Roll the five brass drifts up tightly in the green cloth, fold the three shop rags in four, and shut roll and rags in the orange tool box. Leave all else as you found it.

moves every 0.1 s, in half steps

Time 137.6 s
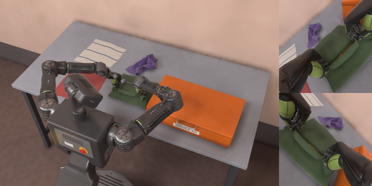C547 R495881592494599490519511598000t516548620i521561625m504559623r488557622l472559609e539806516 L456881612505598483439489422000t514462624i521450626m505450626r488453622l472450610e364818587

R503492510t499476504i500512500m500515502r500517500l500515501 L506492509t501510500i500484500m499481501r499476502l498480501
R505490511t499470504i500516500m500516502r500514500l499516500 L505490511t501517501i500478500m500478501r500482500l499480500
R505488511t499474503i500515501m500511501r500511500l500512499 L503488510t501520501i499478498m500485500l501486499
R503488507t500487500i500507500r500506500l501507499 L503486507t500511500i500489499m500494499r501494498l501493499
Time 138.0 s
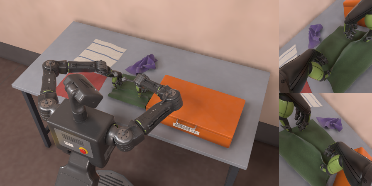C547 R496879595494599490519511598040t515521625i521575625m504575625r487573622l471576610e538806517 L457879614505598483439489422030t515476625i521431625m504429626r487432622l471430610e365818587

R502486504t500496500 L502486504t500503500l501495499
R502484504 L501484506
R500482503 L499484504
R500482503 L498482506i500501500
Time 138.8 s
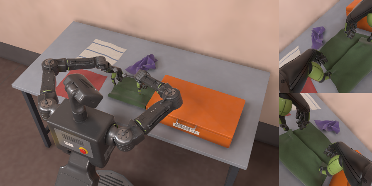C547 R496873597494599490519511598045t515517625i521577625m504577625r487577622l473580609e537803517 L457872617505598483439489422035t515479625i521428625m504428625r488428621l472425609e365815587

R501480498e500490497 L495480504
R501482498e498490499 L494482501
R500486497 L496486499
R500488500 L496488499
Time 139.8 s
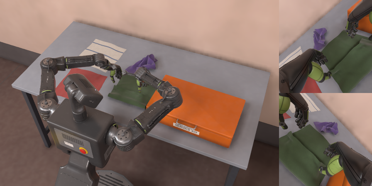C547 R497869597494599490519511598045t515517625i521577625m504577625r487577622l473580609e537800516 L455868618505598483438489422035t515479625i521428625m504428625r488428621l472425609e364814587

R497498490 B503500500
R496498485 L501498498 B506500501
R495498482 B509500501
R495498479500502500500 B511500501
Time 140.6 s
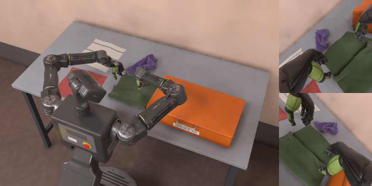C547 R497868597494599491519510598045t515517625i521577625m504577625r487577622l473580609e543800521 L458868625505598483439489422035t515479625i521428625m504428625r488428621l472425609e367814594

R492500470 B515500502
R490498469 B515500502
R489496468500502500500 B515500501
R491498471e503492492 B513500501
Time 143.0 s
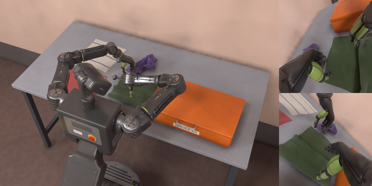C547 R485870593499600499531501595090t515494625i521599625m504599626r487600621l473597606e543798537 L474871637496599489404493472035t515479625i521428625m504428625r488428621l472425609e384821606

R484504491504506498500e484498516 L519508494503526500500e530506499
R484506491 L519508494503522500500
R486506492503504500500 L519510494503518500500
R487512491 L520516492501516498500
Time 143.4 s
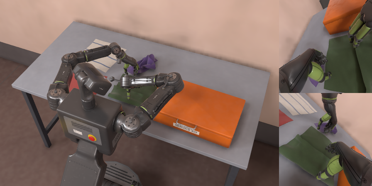C547 R482872592500600501535499594090t515494625i521599625m504599626r487600621l473597606e540798540 L479874636495599491401493488035t515479625i521428625m504428625r488428621l472425609e389822606

R487512491501502498500 L521518491501516498500
R489516492501504498500 L520520492503516500500
R489516492503504500500 L520520492504516498500
R490514493503502500500 L519520491504514498500
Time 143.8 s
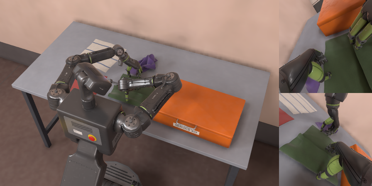C547 R479876591501600503537497593090t515494625i521599625m504599626r487600621l473597606e538801543 L483879635495600494400495500035t515479625i521428625m504428625r488428621l472425609e395826605

R493514493503502500500 L514518490503512500500
R495510494 L510512492501508498500
R496506495 L506508495500506500500
R497502498 L504504498
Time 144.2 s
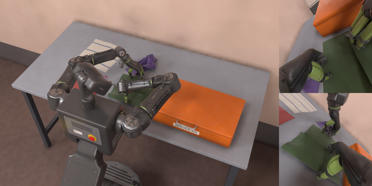C547 R479878590501600503537496593090t515494625i521599625m504599626r487600621l473597606e537803544 L485882634494600495400495506035t515479625i521428625m504428625r488428621l472425609e398828605

L501500498
hold
hold
R501502498 L500498497
R501506498 L501502498
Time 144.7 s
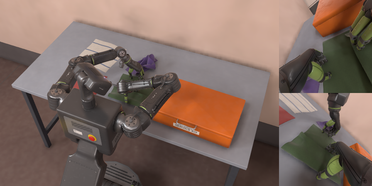C547 R479878590501600503537496593090t515494625i521599625m504599626r487600621l473597606e537803544 L485882634494600495400495506035t515479625i521428625m504428625r488428621l472425609e399828605

R500510500 L501504498
R498512499 L501506498
R498514499 L501506498
R500514500e498504503 L502506497
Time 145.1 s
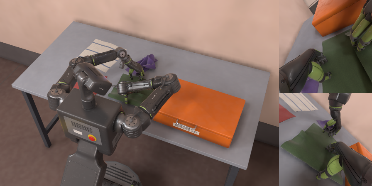C547 R479881590501600503537497593090t515494625i521599625m504599626r487600621l473597606e537805545 L486884634494600495400495506035t515479625i521428625m504428625r488428621l472425609e400829604

R501514498 L502506497
R500512497 L501508498
R498512499 L501506498
R500510500 L501504498
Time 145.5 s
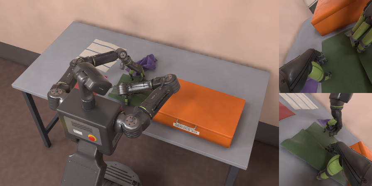C547 R479885590501600504537496593090t515494625i521600625m504600625r487600621l473597606e536807546 L487885634494600495400495506035t515479625i521428625m504429625r488428621l472425609e401830604

R500508497 L501504498
R500506497 L500504497
Ri500498501 Lm500498501
hold
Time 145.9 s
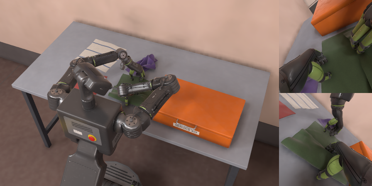C547 R479886590501600504537496593092t515494625i521601625m504601625r487600621l473597606e536808546 L487886634495600495400495506034t515479625i521429625m504430624r488428621l472425609e401830604

Rm500497500 Li500499501
Ri499497501 Lm500497502
Rm500497500 Lm500496502
Ri500496501m500497500 Li500498500
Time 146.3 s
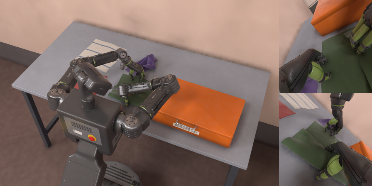C547 R479886590501600504537496593091t515494625i521601625m504601625r487600621l473598606e536808546 L487886634495600495400495506034t515479625i521429626m504430625r488428621l472425609e401830604

Rt500507500i500492500m500491500r500492500l500493503
R499500494t500512500i500488500m500487500r500487500l500488503
R497500493i500488500m500487501r500487500l500489503 Lm500495502
R496500492t500510500i500488500m500492501r500487500l500494501
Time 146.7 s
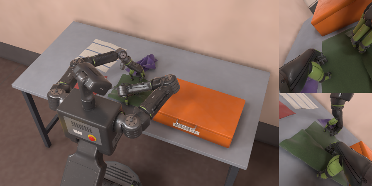C547 R479886590501600504537496593079t515499624i521594625m504594625r487592621l473586609e536808546 L487886634495600495400495506035t515479625i521428625m504430625r488428621l472425609e401830604

R495500489t500511501i500494501m500496500r500498500l500503500
R495502489t501530499i500486501m500492499r500496500
R495504489t502545494i500477500m501487499r501494500l500502500 Lm499494502
R497504490t503546492i499474499m501485499 Li500501500
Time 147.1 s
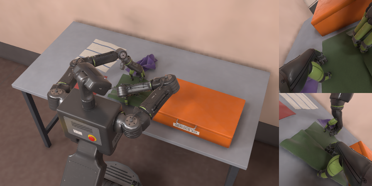C547 R478885589502600505537495593076t515503625i521594625m504594625r487590621l472589609e536808546 L487885634495600495400495506035t515479625i521428625m504429625r488428621l472425609e401830604

R497504490497500500500
R499510492497502500500t503541492m500485499r500494500l500498500
R500518493t503539489i500474497m500481499r500494500l500493500 Lm500495501
R500518493t503526490i500474495m500484498l500486500
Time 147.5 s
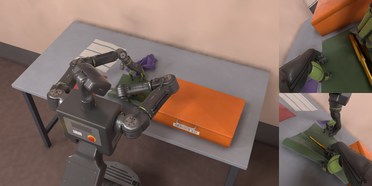C547 R477884588502600507538493592027t516536621i520578625m504579624r488582621l473585610e535807546 L487885634495600495400495506035t515479625i521429625m504428625r488428621l472425609e401830604

R500516490t501511496i501481497m500487499r500496500l500486499
R498516486t499496503i501487499m500491500l500489499
R498516486t498488506i501498502m500497502l500491500 L498504499i500499500
R499512492497500500500t498489505i500502502r500499500l500493500 Lm499495502
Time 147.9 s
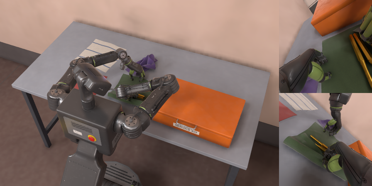C547 R477884587502600506538494592002t517545618i521561623m504564622r488578621l472569609e535808546 L487886634495600495400495506035t515479625i521428625m504428625r488428621l472425609e401831604

R499512492t498489505i500503502l500495500
R498512489t499489505m500501502l500497500
Rt499488505i500502501l500498500
R498512489l500498500
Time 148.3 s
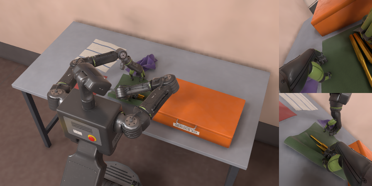C547 R477884587502600506538493592005t517544619i521563625m504564624r488578621l472564609e535808546 L487886634495600495400495506035t515479625i521428625m504428625r488428621l472425609e401830604

Rm500500501r499500500l500498500 Lm499495503
Rt498486505
hold
hold
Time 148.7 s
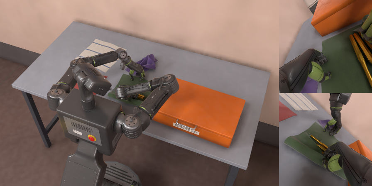C547 R477884587502600506538493592005t517545619i521564625m504564625r487578621l472562609e535808546 L487885634495600495400495506035t515479625i521428625m504429626r488428621l472425609e401830604

R500508493t498485505
R500504493t498479505i500506501m500506501r500502500l500506501
R501498496t498471505i500515501m500514501r500505500l500514501
R501492496t498467504i500518500m500517500r500506500l498521500e498488499
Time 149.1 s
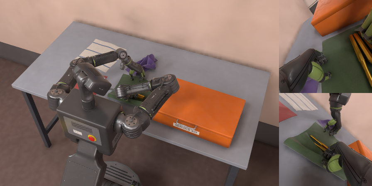C547 R477883587502600506538494592017t517538621i521569626m504570626r487580621l472568610e535807546 L487885634495600495400495506035t515479625i521428625m504429626r488428621l472425609e401830604

R501490496t498469503i500516499m500514499l500515499
R500486500t499480501m500508500l501509499 Lm500494502
R502480501t500494500i500503500l502505499
R500480500498500499500t500501500l501504500
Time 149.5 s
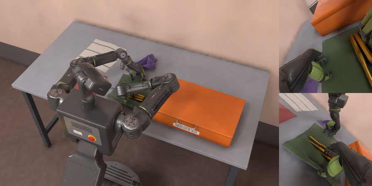C547 R477881586501600505538495592063t515507624i521585625m504584625r487584621l472584609e536805545 L487885634495600495400495506035t515479625i521428625m504429626r488428621l472425609e401830604

R500480497497500500500
R500480497496500502500i500499500 Lm499494501
R498480496
R498480496497500500500 Lm499494501
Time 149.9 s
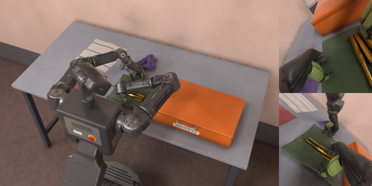C547 R477876586501600502538498592061t515509624i521584625m504585626r487584621l473587609e536802544 L487885634495600495400495506035t515479625i521428625m504428625r488428621l472425609e401830604

R498482496497500500500 Lm499494502
R498486496497500500500
R501490496
R501492496499500502500
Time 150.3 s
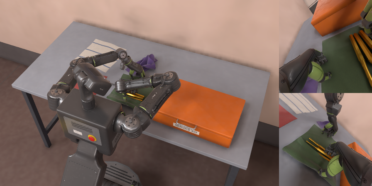C547 R476874585501600501538499592060t515509624i521584625m504585626r487584621l473587609e536800544 L487886634495600495400495506036t515479625i521428625m504428625r488428621l472425609e401830604

hold
hold
hold
R500502497498500499500t500488500i500512500m500511500r500512500l500509497
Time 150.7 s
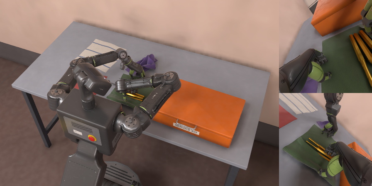C547 R476873585500600500538500592061t515509624i521585625m504585626r487585621l473587609e537800543 L487885634495600495400495506036t515479625i521428625m504428625r488428621l472425609e401830604

R497504493497500500500t500479499i500519500m500522500r501520500l500515494
R497506490496500502500l500514494
R496508488496500502500i500508499m500511499l499509495
R496512488496500502500i500503499r500505500e499502502 Lm499494503
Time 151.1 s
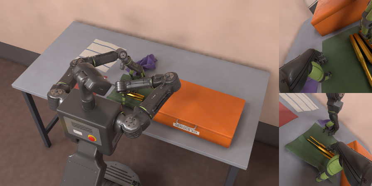C547 R476875583499600497538503592096t515488623i521604625m504606625r488604621l472603603e537801544 L487886634495600495400495506036t515479625i521428625m504428625r488428621l472425609e401830604

R498512489496500502500
R499512492494500501500l500499501
R499512494494500501500
R500512497l501499501
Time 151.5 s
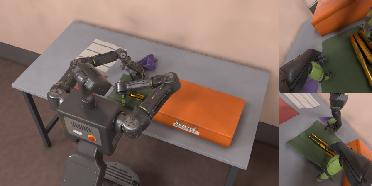C547 R475878581498600494538507592096t515488623i521604625m504606625r488607621l472603603e537802544 L487885634495600495400495506035t515479625i521428625m504428626r488428621l472425609e401830604

R500512497499500502500i500502499l500501499
R498514499
R500514500 Lm499494502
R500514500
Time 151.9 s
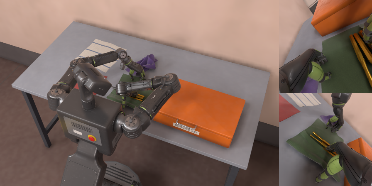C547 R475881581497600493538507592096t515488623i521602625m504606625r488607621l473601604e537804544 L487885634495600495400495506035t515479625i521428625m504428626r488428621l472425609e401830604

R500514500
R500514497
R500512497
R500512497i500504499
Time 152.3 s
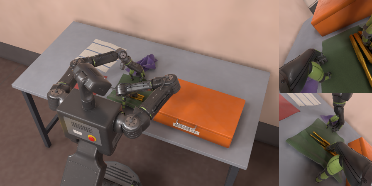C547 R475883582498600495538505592096t515488623i521604625m504608625r488607621l473601604e537806545 L487885634495600495400495506035t515479625i521428625m504428626r488428621l472425609e401830604

R501514496i501504499
R499512494m500497501
Lm500494501
Rm500497501
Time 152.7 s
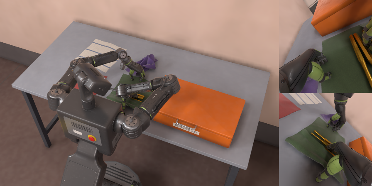C547 R475885581498600494538506592096t515488623i521608623m504607625r488607621l473601604e536807545 L487885634495600495400495506035t515479625i521428625m504428625r488428621l472425609e401830604

Ri500498501
hold
Lm499494502
R498498496
